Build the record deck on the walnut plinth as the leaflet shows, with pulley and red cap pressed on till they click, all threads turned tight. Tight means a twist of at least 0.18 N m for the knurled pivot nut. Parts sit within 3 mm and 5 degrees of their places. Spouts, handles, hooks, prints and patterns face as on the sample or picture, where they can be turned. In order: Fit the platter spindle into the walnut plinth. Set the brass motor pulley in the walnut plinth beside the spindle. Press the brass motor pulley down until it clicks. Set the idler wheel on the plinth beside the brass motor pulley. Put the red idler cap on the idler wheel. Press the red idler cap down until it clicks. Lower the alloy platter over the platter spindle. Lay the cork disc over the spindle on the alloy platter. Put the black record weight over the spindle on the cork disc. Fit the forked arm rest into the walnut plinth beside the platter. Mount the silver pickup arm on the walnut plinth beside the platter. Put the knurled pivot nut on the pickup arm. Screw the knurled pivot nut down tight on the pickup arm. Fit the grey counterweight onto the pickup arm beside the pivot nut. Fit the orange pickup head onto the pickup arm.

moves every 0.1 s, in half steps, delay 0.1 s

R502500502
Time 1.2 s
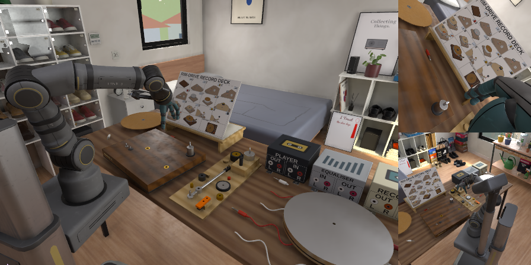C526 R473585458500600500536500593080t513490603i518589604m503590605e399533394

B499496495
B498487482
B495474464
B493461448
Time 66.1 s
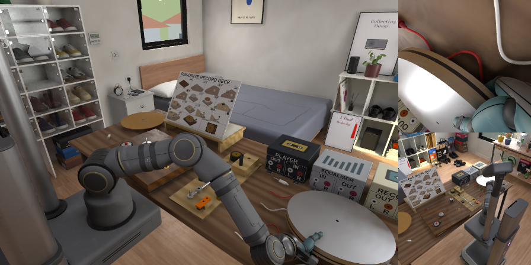C526 R587638373582476552521597513003t513541602i516556604m501557606e494575389

R500480502510500483500
R502472500512500484500
R502462500512500484500
R502456502513500482500
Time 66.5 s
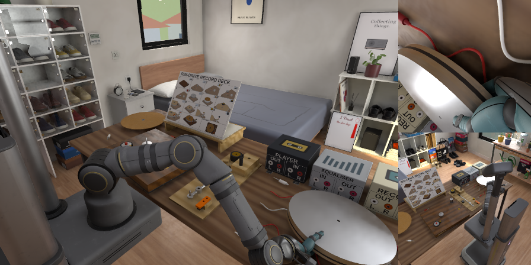C526 R587637373581469551526595516004t515541602i518558604m503559606e495576388

R499452504513500480500t505535470i499471486m501473487
R501440504516500476500
R501436504516500476500
R501438504513500480500
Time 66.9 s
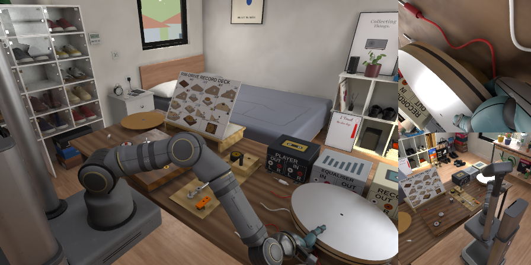C526 R587630373579462549532593520005t515542602i517559604m503560606e494574387

R501448504510500483500t504534472i500469487
R499466504
hold
hold
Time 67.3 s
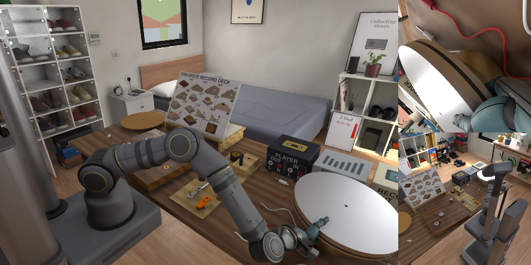C526 R587623373577458548536591522005t515542602i517560604m504560606e492570387

hold
R500488502508500487500
R500488502508500485500
R500490502508500483500t503533473
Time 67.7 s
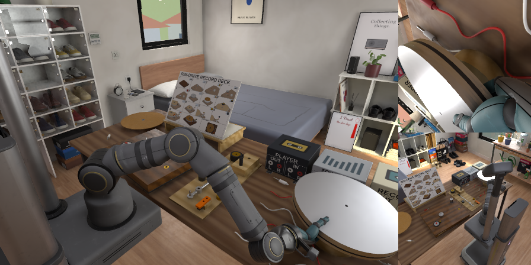C526 R587623373577457547536590523005t516542602i517560604m504560606e492570387

hold
hold
hold
R495488507508498489500
R488488512508494489500e499502508
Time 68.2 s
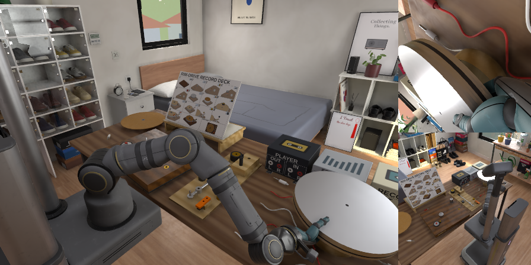C526 R587623373576455547538589523005t516542601i517560604m504560606e493571386

R479486521506492489500t502533474i499468486m500471487e498496512
R468486528506488489500e494488511
R458484536506484489500
R447484545506480487500
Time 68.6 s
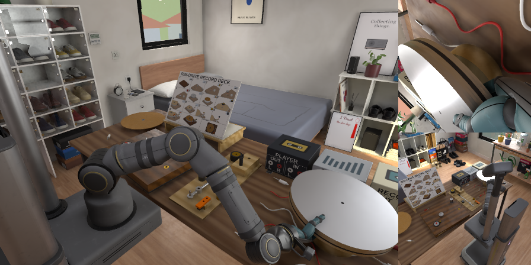C526 R584622376574455550538589525005t516542602i518560604m505560606e492569388

R435482555504476486500
R424480564504472486500
R415478573504470488500
R408478578504466488500m499471485e482466528
